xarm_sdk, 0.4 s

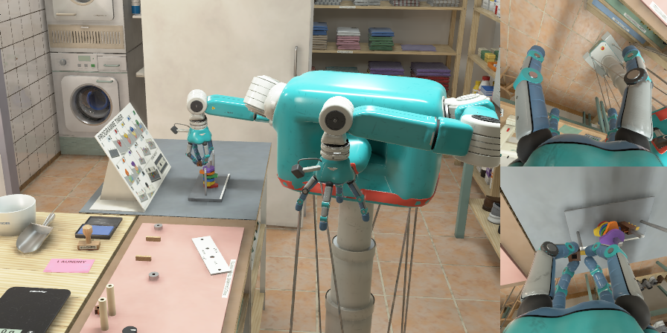R -217 -584 150, -13 -2 -99, -79 61 9, 17, tips 0 -19 123, 12 0 121, 0 11 121, -19 0 123. L 418 24 330, 0 0 -100, 0 -100 0, 126, tips 0 73 123, 73 0 123, 0 -73 123, -73 0 123. Base. Camera 1638 296 902, -87 -33 -35, -35 94 0
right.set_servo_cartesian([-217.0, -583.6, 149.9, 174.5, -5.6, -126.9])
right.set_gripper_position(112)
right.move_thumb(0.0, -19.3, 123.0)
right.move_index(12.1, 0.0, 120.8)
right.move_middle(0.0, 10.8, 120.6)
right.move_ring(-18.9, 0.0, 123.0)
left.set_servo_cartesian([417.9, 23.9, 329.8, 180.0, 0.1, 0.0])
left.set_gripper_position(850)
left.move_thumb(0.0, 72.7, 123.1)
left.move_index(72.8, 0.0, 123.1)
left.move_middle(0.0, -72.8, 123.1)
left.move_ring(-72.8, 0.0, 123.1)
base.move(0.0, 0.0, 0.0)

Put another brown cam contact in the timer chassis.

right.set_servo_cartesian([-327.5, -601.6, 150.5, 174.3, -6.2, -120.2])
right.set_gripper_position(11)
right.move_thumb(0.0, -14.2, 121.3)
right.move_index(12.0, 0.0, 120.8)
right.move_middle(0.0, 10.6, 120.6)
right.move_ring(-12.2, 0.0, 121.0)
left.set_servo_cartesian([418.1, 23.6, 329.7, 180.0, 0.0, 0.0])
base.move(0.0, -0.2, 0.0)
